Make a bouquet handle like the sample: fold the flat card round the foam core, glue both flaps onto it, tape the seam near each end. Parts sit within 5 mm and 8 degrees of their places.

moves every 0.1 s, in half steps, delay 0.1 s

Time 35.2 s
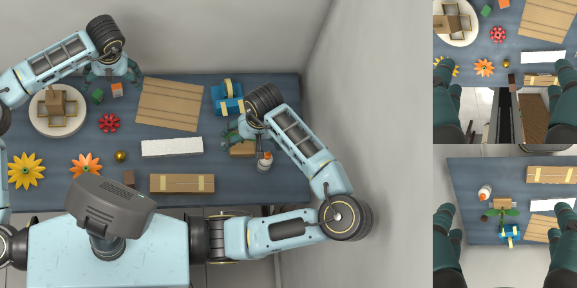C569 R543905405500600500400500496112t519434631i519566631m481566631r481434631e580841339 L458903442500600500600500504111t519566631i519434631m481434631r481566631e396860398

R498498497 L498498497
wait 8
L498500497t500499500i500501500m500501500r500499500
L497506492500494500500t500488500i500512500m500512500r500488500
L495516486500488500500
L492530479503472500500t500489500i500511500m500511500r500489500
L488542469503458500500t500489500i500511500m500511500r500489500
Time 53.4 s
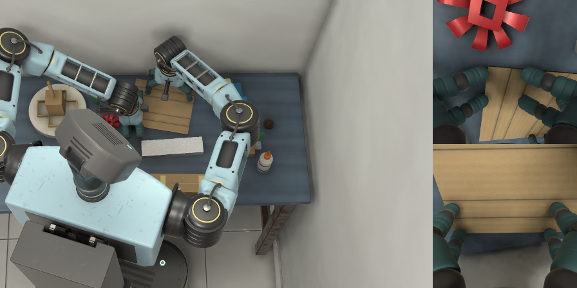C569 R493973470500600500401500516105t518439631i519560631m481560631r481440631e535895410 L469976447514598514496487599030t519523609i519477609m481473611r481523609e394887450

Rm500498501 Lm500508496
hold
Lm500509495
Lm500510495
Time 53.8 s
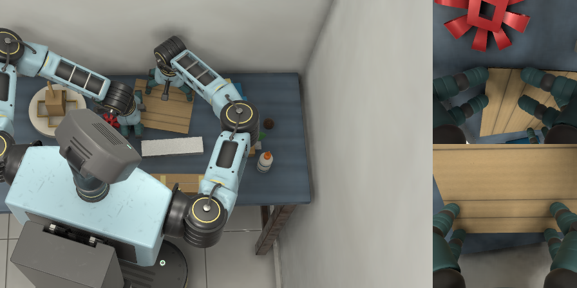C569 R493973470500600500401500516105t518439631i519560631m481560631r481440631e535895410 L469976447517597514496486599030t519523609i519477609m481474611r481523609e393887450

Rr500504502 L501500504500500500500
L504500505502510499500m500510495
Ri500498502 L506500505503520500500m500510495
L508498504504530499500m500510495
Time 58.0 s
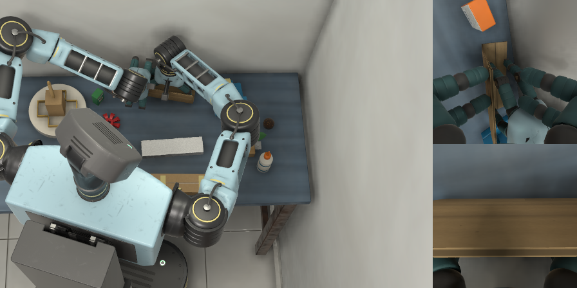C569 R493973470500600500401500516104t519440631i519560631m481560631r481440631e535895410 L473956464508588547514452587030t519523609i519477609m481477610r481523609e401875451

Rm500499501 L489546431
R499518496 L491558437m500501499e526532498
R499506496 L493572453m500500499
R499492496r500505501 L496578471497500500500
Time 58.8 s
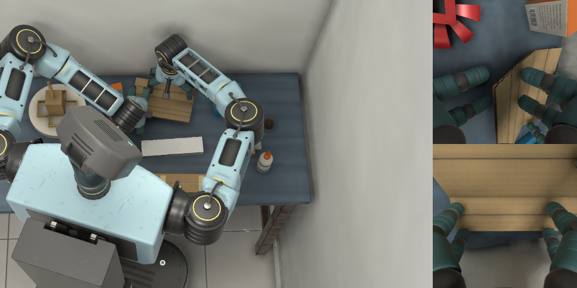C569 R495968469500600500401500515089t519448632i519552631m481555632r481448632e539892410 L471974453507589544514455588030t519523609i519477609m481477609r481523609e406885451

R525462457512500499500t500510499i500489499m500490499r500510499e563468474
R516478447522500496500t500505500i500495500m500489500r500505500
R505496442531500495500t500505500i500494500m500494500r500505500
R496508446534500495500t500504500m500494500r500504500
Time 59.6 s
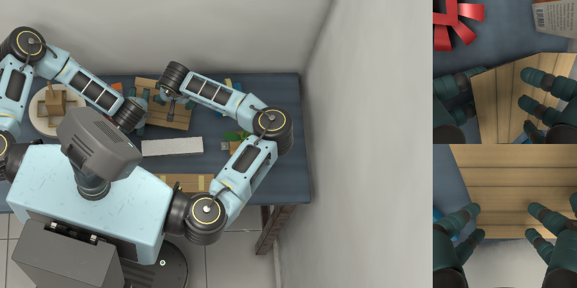C569 R498965459503598520401500515059t519462631i519537631m481537631r481463631e553887402 L471974453507590543514456589030t519523609i519477609m481477609r481523609e405886450

hold
Rt500499500 L499500498
hold
hold
hold
L498500497
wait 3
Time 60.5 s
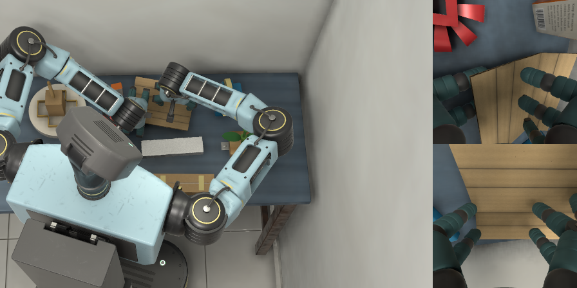C569 R498965458503598520401500515063t519460631i519540631m481540631r481460631e553887402 L471975453507590543514456589030t519523609i519477609m481477609r481523609e405886450

R499510498
R498520497502502499500
R498530497 L498500501500502500500
R498534497
R499534498 L498498501
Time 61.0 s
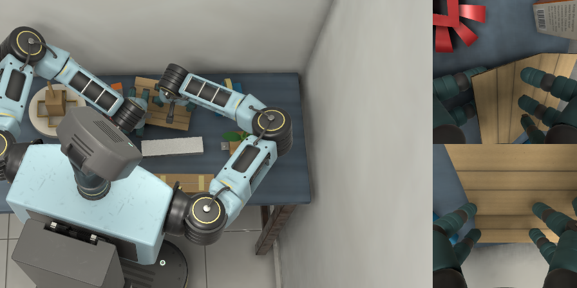C569 R498968458504598521401500516063t519460631i519540631m481540631r481460631e552889403 L471975453507590543514456589030t519523609i519477609m481477609r481523609e405886451

R499532498
R500526497
R502524499 L499496498498502501500
L499492498i500502499m500502499
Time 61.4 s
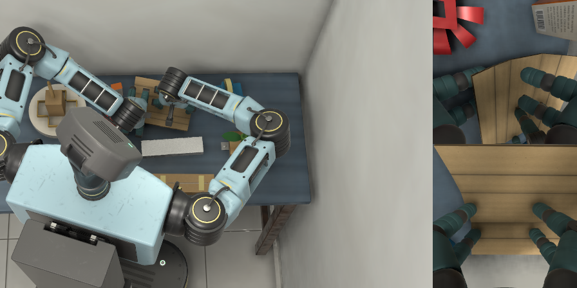C569 R497971458503598521401500516064t519460631i519540630m481540631r481460631e551890403 L471975453508590544514456589031t519523609i519475610m481475610r481523609e405886451

R502516499502502499500t500500501i500500501 L499486498497502502500m500503498
R502516499 L500480503i500503498
L500476507m500504498
Ri500500502 L502474513500500500500i500504498
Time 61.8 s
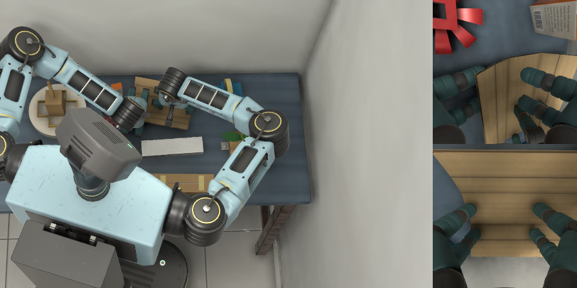C569 R497971458504598520401500517064t518460631i519540630m481540631r481460631e551890403 L471973453507590543516457589031t519523609i519475610m481475610r481523609e404885451

Rt500501501 L503472518502500499500m500504497
Ri500501502 L505474521506500498500i500504498m500504497
L505478524509500499500e503484500
L506482525m500504497e503486500
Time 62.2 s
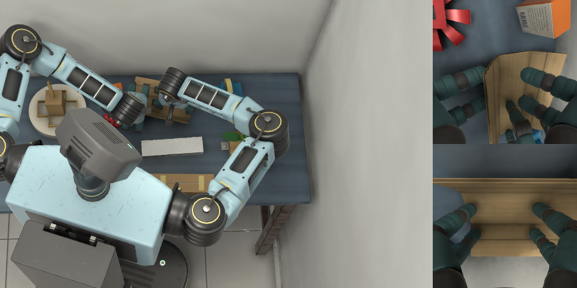C569 R497971458503598520401500517064t518460631i519540631m481540631r481460631e551890403 L471970455508589544515455588030t519523609i519476610m481476609r481523609e404883451

L504486526i500504497e498486501
Le498488501
Rt501501501e497504502 L502496513i500503498
hold
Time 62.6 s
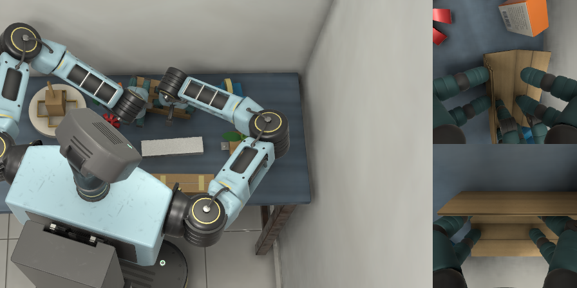C569 R497971458503598520401500517064t518460631i519540631m481540631r481460631e551890403 L472968459508588546515453587029t519523609i519478608m481477608r481523609e404881451

L501498504m500503499
hold
hold
Rt500501500i500501500 L496504488
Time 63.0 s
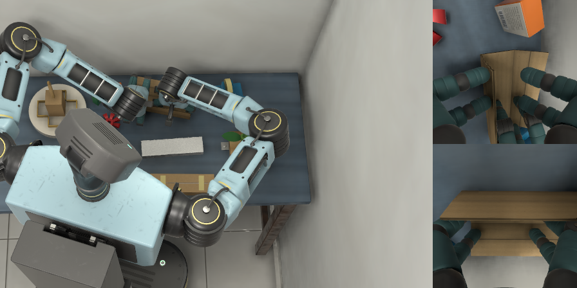C569 R497971458504598520401500517064t519460632i519540631m481540631r481460631e551890403 L472968459508588547515453587029t519523609i519478608m481477608r481523609e404880451

L490510475i500502500m500502500
L487522465491500501500i500501500
L486532463484500502500
L485538462480500502500
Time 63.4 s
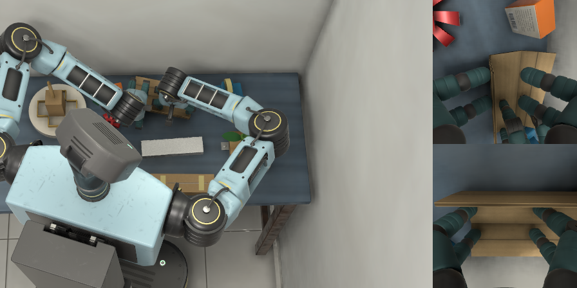C569 R497971458504598520401500517064t519460631i519540631m481540631r481460631e551890403 L470970455508589544515455588028t519523609i519479608m481479608r481523609e404882451

R499516498 L487534462480500502500i500499500
R500504497 L489510461485500503500i500498501m500499501
R500488497i500501501 L492482461m500498501
R502460499 L494448472
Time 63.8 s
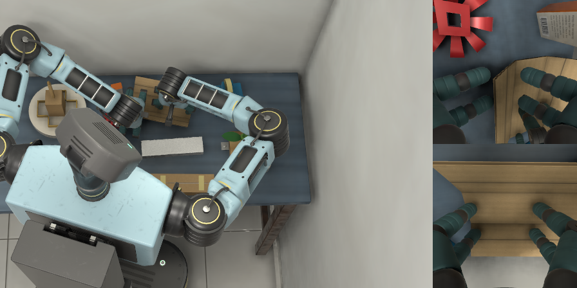C569 R497971458504598520401500517064t519460631i519540631m481540631r481460631e551890403 L469973449506593536516463592029t519523609i519477609m481478609r481523609e403884451

R501436494 L494424482
R505432466t500499500i500499500 L476418495496500501500
R510450436500496500500 L455424503491500501500e439450497
R514468413498482497500 L428426513482500503500e404444490
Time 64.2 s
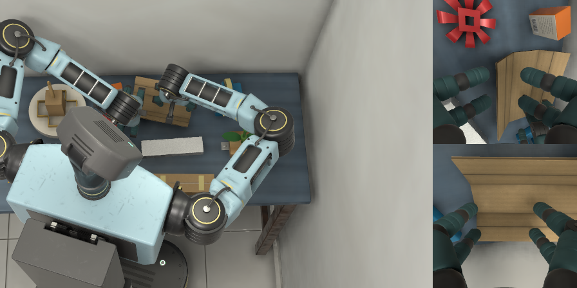C569 R498962455504598521401500517064t519460631i519541632m481540631r481460631e555885401 L466962448506594534516465592029t519523609i519477609m481477609r481523609e397878451

R517480408494464495500 L407422518475500506500
R514486421490444490500 L395416522467498506500
R511490437488426487500 L389412521463500507500
R508492453488414487500e513476488 L391412520463500507500
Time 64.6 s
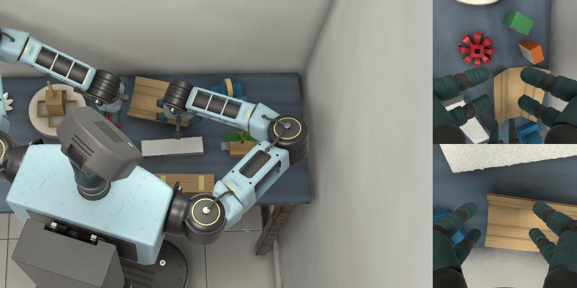C569 R501960443503598519400504493064t519460631i519540631m481540631r481460631e562882395 L451950450503598521516479596029t519523609i519477609m481477609r481523609e378870447

R506494464486408488500 L394416520465500506500
R507496468486408488500 L404426518470500507500
R508496470486408488500 L419436514476500505500
R506496471487406489500 L440454509
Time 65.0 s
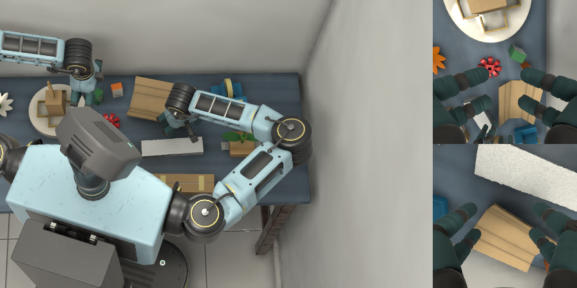C569 R501959438502599513415508447064t519460631i519540631m481540631r481460631e563879394 L436938453501600504517495598029t519523609i519477609m481477609r481523609e362867439

R506494471487406492500 L459468505490500503500
R506494471488406494500e505482494 L475482503
R506494471486406495500 L488490501
R507494468488406497500
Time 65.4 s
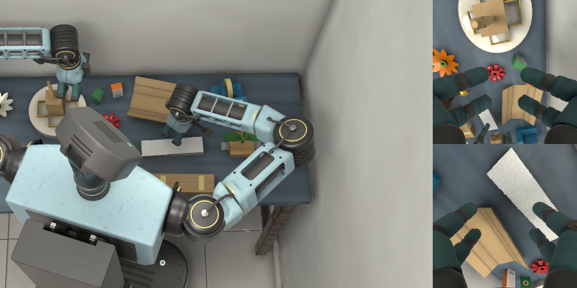C569 R502958433501600507451507413064t519460631i519540631m481540631r481460631e564877393 L431934454500600500517500599029t519523609i519477609m481477609r481523609e357867436

R507496468489408498500
R507496468492418499500
R506496471493430500500
R504496475494448499500
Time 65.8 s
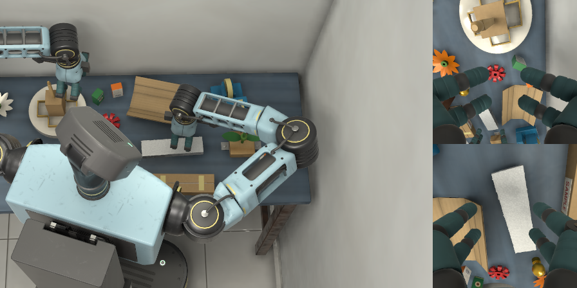C569 R503957429500600502494502400064t519460631i519540631m481540631r481460631e565876391 L431934454500600500517500599029t519523609i519477609m481477609r481523609e358867436

R503496480496464501500
R502498486497478500500
R501498492
hold
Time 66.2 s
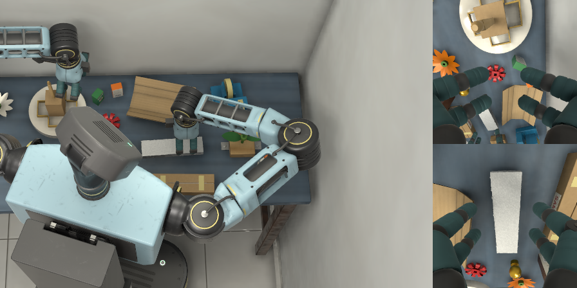C569 R504957426499600500510500401064t519460631i519540631m481540631r481460631e566875390 L431934454500600500517500599029t519523609i519477609m481477609r481523609e358867436

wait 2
Lt500501501
Lt500505507i500495507m500495507r500505507
Lt500518517i500482518m500481518r500518518
Lt500531520i500467521m500466521r500533521
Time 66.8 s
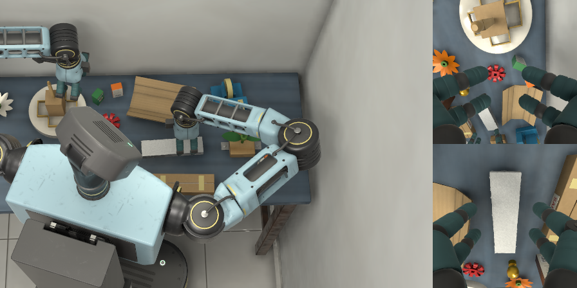C569 R504957426500600500511500401064t519460631i519540631m481540631r481460631e566875390 L431934454500600500517500599042t519530617i519471616m481471617r481529616e358867436

Lt500534514i500467515m500467515r500533515
Li500473506m500473506r500527506
Lt500511501
Lt500505500
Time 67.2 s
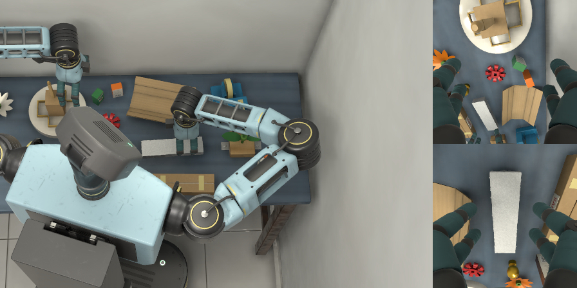C569 R504957426500600500511500401064t519460631i519540631m481540631r481460631e566875390 L431934454500600500517500599111t519563631i519436631m481436632r481564631e358867436

hold
R499500498m500499500r500501500
R488504497t500503500i500494500m500494500r500506500
R474510494500502500500t500502500i500498500m500498500r500502500
R450522492t500503500i500495500m500495500r500505500
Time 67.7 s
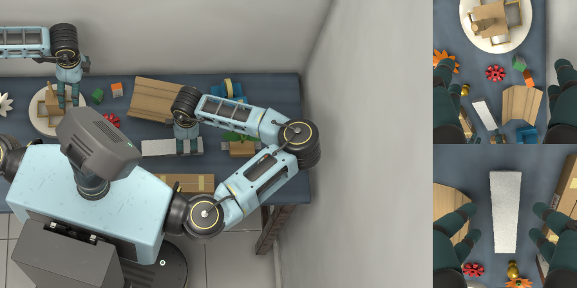C569 R503957426500600500511500401061t519461631i519538631m481537631r481463631e565876391 L431934454500600500517500599111t519566631i519434631m481434631r481566631e358867436

R430530492t500500499i500501500m500501500r500499500
R417538491e442520559
R416542489500502500500t500499500e436526559 Le501506502
R434544491 Le503496500
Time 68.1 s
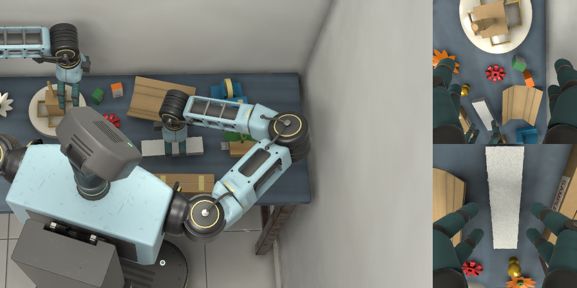C569 R493962425500600499510499400059t519462631i519538631m481537631r481463631e557879399 L431934454500600500517500599111t519566631i519434631m481434631r481566631e358867436

R455544493
R475540493
R488532497
R495520496
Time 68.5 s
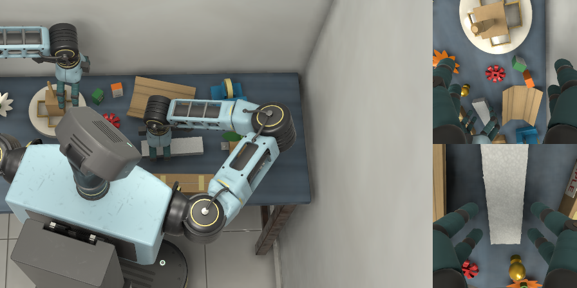C569 R486969424500600499509499400060t519462631i519538631m481537631r481462631e552883403 L431934454500600500517500599111t519566631i519434631m481434631r481566631e358866436

hold
hold
Rt500506500i500494500m500494500r500506500
Rt500512500i500488500m500488500r500512500
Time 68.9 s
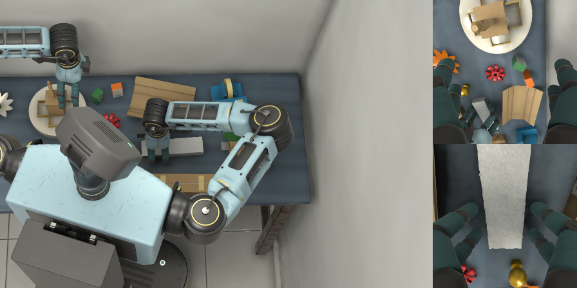C569 R485971424500600499509500400060t519462631i519538631m481537631r481463631e552884404 L431934454500600500517500599111t519566631i519434631m481434631r481566631e358866436

Rt500512500i500488500m500488500r500512500
Rt500512500i500488500m500488500r500512500
Rt500501499i500496499m500497499r500503499
Rt500502499i500494498m500495499r500504499
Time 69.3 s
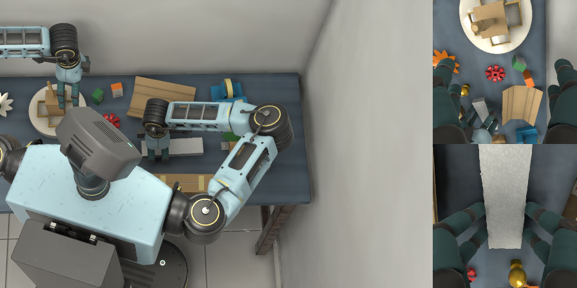C569 R485971424500600500509500400041t519472632i519529632m481529632r481472632e552884404 L431934454500600500517500599111t519566631i519434631m481434631r481566631e358866436

hold
Ri500496499m500496499r500504499
Ri500497499
hold
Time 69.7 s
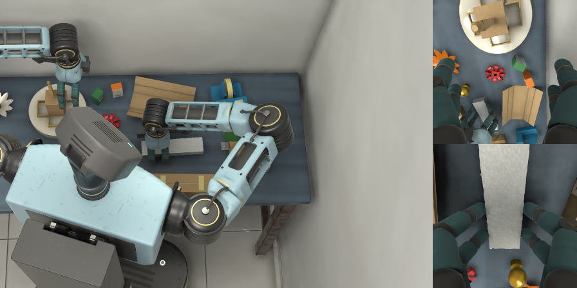C569 R485971424500600500509500400039t519472631i519527631m481527631r481472631e552884404 L431934454500600500517500599111t519566631i519434631m481434631r481566631e358866436

hold
R500488500 Lt500488500i500512500m500512500r500488500
R502476503502502499500
R507454517502506499500 Lt500490499i500511499m500510499r500489499
R514434537500512500500 Lt500490499i500510499m500509499r500490499
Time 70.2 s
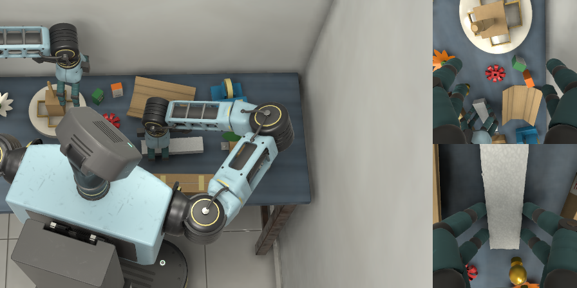C569 R485968425500600500508500400038t519473631i519527631m481527631r481473631e552882403 L431934454500600500517500599093t519554631i519445631m481445632r481555631e358866436

R524416564500518500500 Lt500489500i500511500m500510500r500489500
R533408590500524500500 Lt500488500i500512500m500511500r500488500
R541412611500528500500i500498500 Lt500488500i500512500m500511500r500487500
R545426623500530500500 Lt500489500i500512500m500511500r500488500
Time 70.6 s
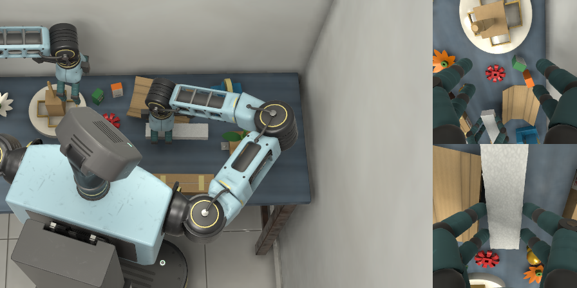C569 R490955437500600500497500400038t519473631i519527631m481527631r481473631e554877402 L431934454500600500517500599066t519540631i519458631m481456631r481542631e358866436

R544452619500526500500 Lt500490500i500512500m500511500r500488500
R539480605500522500500e474498519 Lt500495500i500505500m500511500r500495500
R528506573e476506518 Lt500496500i500505500m500505500r500495500
R517520544503510500500 Lt500499500i500501500m500501500r500499500
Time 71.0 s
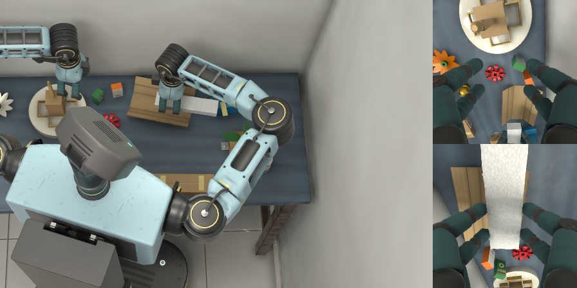C569 R496950454500600499485499401038t519473631i519527631m481527631r481473631e551876404 L431934454500600500517500599048t519532631i519467631m481468631r481533631e358866436

R509522519 Lt500495499i500508499m500506499r500492499
Lt500499500i500501500m500501500r500499500
Li500501500m500502500r500499500
hold
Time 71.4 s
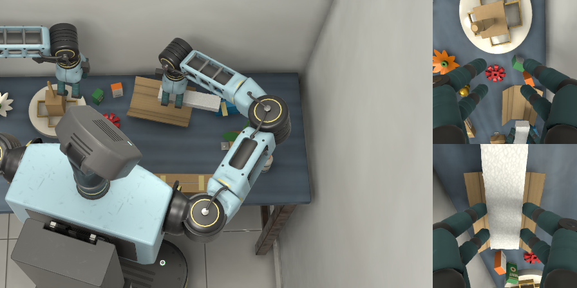C569 R497952457500600500483500402038t519473631i519527631m481527631r481473631e550877405 L431934454500600500517500599042t519529631i519470631m481470631r481529631e358866436

hold
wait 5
R494502499
R483508500
R465518503
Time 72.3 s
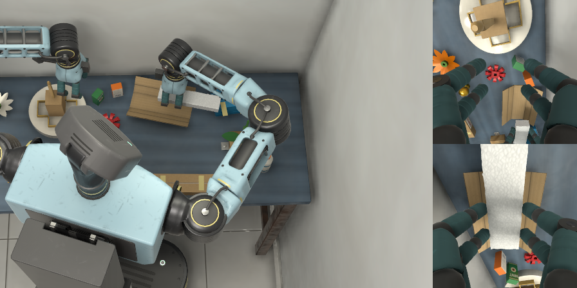C569 R496953457500600500483500402038t519473631i519527631m481527631r481473631e549877405 L431934454500600500517500599043t519530631i519470631m481470631r481529631e358866436

R450528506 L502498499
R438534510500502500500
R432538512
R429540512 L500498497
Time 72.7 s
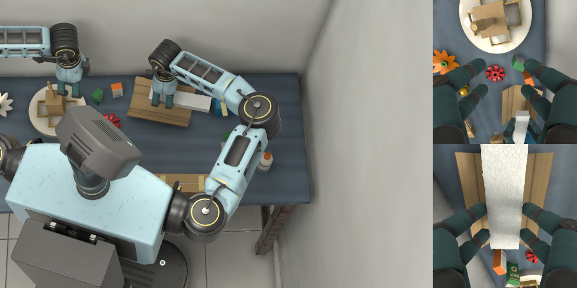C569 R488958458500600499482499402038t519473631i519527631m481527631r481473631e542880409 L431934454500600500517500599043t519530631i519470631m481470631r481529631e358865436

R431540511
R446540507
R461538504
R478538501
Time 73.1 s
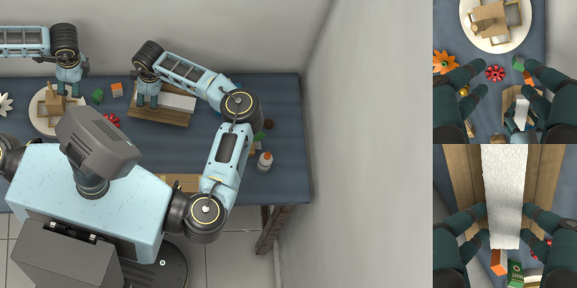C569 R478964460500600499482499402038t519473631i519527631m481527631r481473631e533885412 L431934454500600500517500599043t519530631i519470631m481470631r481529631e358865436

R490534500
R496530498
R499522498i500499500m500499500
Rt500501500r500501500
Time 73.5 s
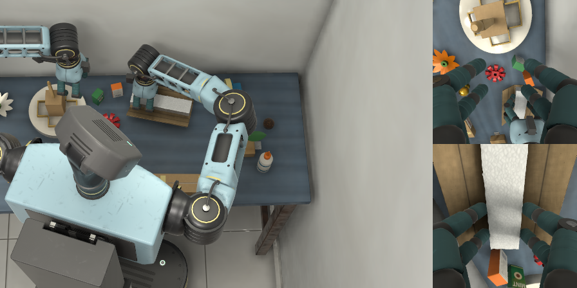C569 R477969460500600500482500402038t519473631i519527631m481527631r481473631e531887413 L431934454500600500517500599043t519530631i519470631m481470631r481529631e358865436

Rt500499500i500501500m500501500r500499500
Rt500496500i500503500m500503500r500496500
Rt500496500i500504500m500504500r500496500
Rt500497500
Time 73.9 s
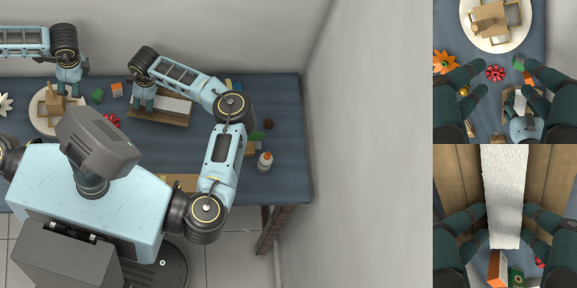C569 R477970460500600500482500402043t519470631i519529631m481529631r481470631e531888413 L431934454500600500517500599043t519530631i519470631m481470631r481529631e358865436

Rt500498500
Ri500502500m500502500
Rr500499500
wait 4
R503500498
hold
hold
R502492496
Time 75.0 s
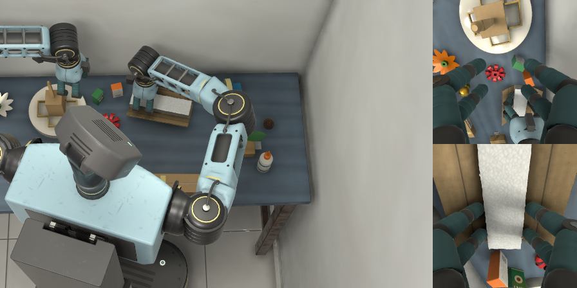C569 R477970460500600500482500402047t519468631i519532631m481532631r481469631e531888413 L431934454500600500517500599043t519530631i519470631m481470631r481529631e358865436

R502480496t500496500i500503500m500504500r500496500
R502458496
R506440495500502500500t500501500i500499500m500499500r500501500
R524426485500504500500t500506500i500493500m500492500r500508500
